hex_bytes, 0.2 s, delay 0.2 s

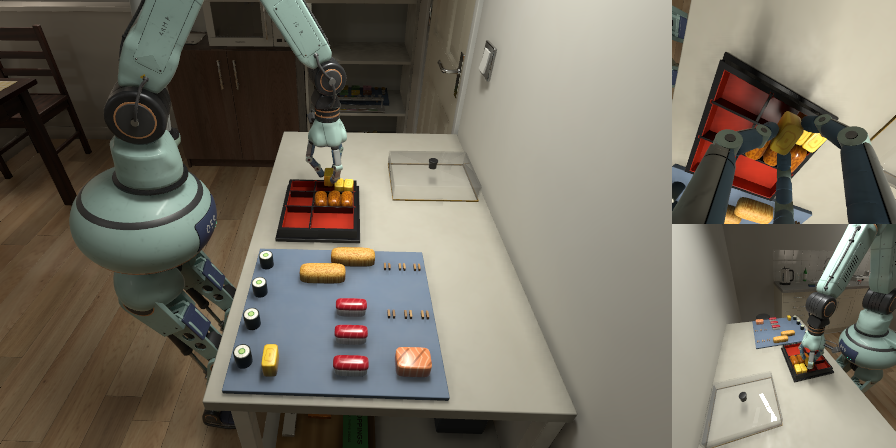R -22 563 936, 0 100 0, 100 0 -3, 35, tips 0 -16 147, 27 16 148, -26 15 148. Base. Camera 641, 0 62 79, 100 0 0

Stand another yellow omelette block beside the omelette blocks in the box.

801802854800800800DBA800800800800800800800800800800800800
